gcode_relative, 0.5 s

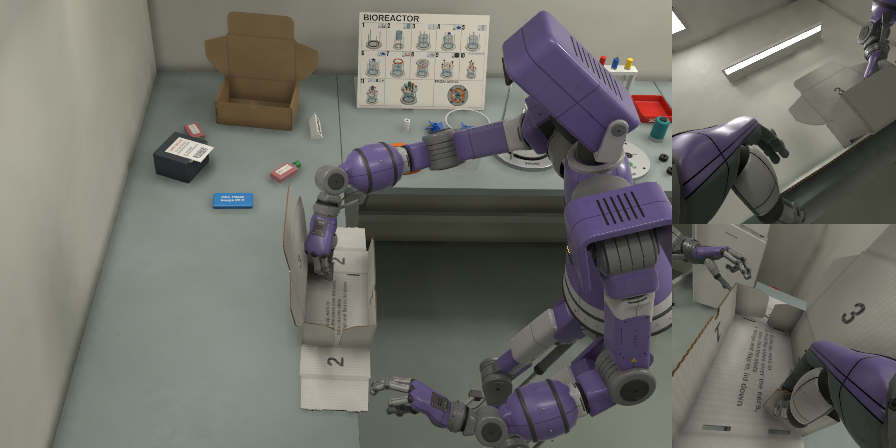R 552 -141 845, -11 1 -99, 40 92 -3, 0, tips 15 39 124, 19 51 125, 7 50 124, -10 43 55. L 435 217 818, 84 -21 -50, -48 12 -87, 61, tips 15 -9 124, 24 -85 125, 6 -85 125, -10 -40 66. Base. Camera 624 1122 2137, -5 -74 -67, -100 3 4

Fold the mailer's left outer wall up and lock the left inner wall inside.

T1 G91 G1 X-9.7 Y0.5 Z0.0
T2 G91 G1 X0.0 Y0.0 Z0.0 A0.0 B0.0 C0.0 S61.8
M100 (base) 0.3 0.0 0.0
